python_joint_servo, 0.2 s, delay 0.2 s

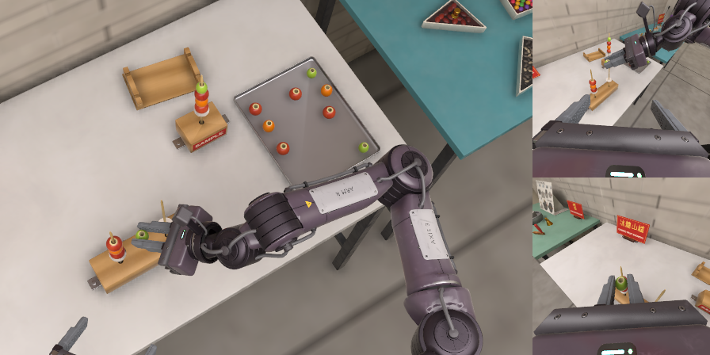R joints 83 45 -65 116 -66 -35 -56, 588 -66 1112, 77 31 -55, 38 -92 1, 21. L joints 84 65 -57 113 -60 30 -95, 488 103 1174, 21 -81 -54, -95 -29 8, 110. Torso joints 703. Base. Camera 253 191 2405, 17 -35 -92, -78 -62 9
right.servo_j([1.442, 0.790, -1.129, 2.033, -1.156, -0.613, -0.984])
right.gripper.move(0.021)
left.servo_j([1.470, 1.136, -0.990, 1.972, -1.055, 0.523, -1.658])
left.gripper.move(0.110)
torso.move(0.703)
base.move(0.000, 0.000, 0.000)

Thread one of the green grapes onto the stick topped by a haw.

right.servo_j([1.447, 0.764, -1.135, 2.010, -1.157, -0.622, -0.983])
right.gripper.move(0.019)
left.servo_j([1.469, 1.137, -0.989, 1.972, -1.054, 0.524, -1.658])
